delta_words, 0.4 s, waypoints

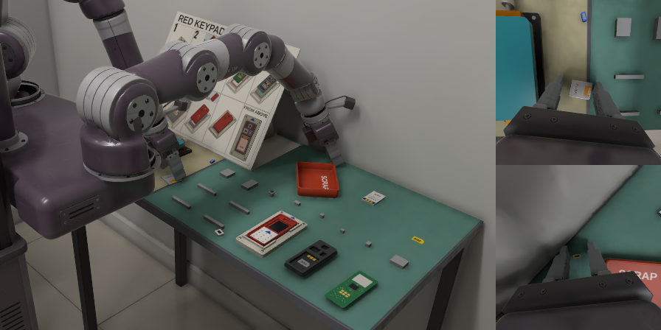R 258 694 1299, 46 88 8, 19 -1 -98, 35. L -154 689 1194, 26 94 21, 60 1 -80, 58. Base. Camera 715, 2 49 87, 100 -4 0

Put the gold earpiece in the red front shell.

R down 4 close 20 L right 0
